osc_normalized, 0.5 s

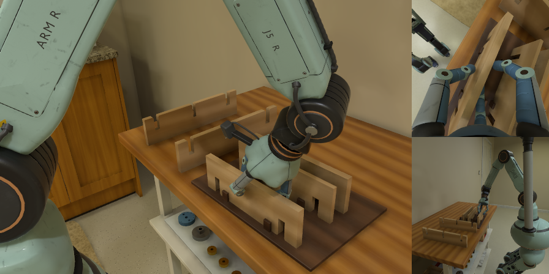R 329 105 911, -19 54 -82, 94 34 0, 42, tips 0 -19 146, 29 17 147, -29 17 146. Base. Camera 116 -414 1315, 23 86 -46, 95 -29 -7

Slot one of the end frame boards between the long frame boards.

[0.000, 0.000, 0.000, 0.000, 0.000, 0.000, 0.84, 0.000, 0.068, -0.001, -0.068, -0.038, 0.003, 0.083, -0.050, 0.002, 0.000, 0.000, 0.000]
